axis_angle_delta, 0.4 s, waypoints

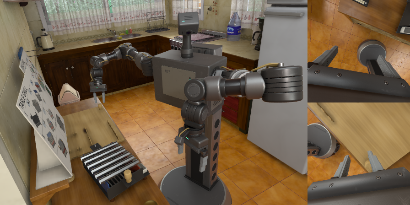R 231 -650 105, 24 23 -94, 65 -76 -2, 49. L 421 279 205, 5 -4 -100, -23 -97 3, 110. Base. Camera 954 646 785, -62 -64 -45, -68 73 -8

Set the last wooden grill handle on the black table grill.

right position: -2.7 -4.8 -1.2; rotation: -0.73 -0.13 -0.67 0.8
left position: 0.0 0.0 -0.1
base: 0.0 0.0 0.0
